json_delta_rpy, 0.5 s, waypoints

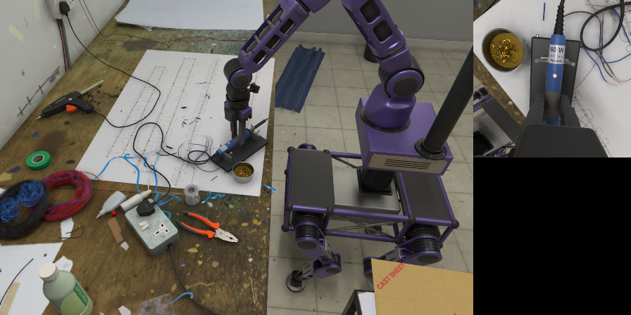R 489 127 70, 0 0 -100, 79 -61 0, 22. Camera 379 970 860, 9 -69 -72, -99 -13 0

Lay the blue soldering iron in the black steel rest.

{"arm": {"position": {"x": -0.1, "y": -0.7, "z": -18.5}, "rotation": {"roll": 0.0, "pitch": -0.1, "yaw": 0.0}, "grip": 0.00}}
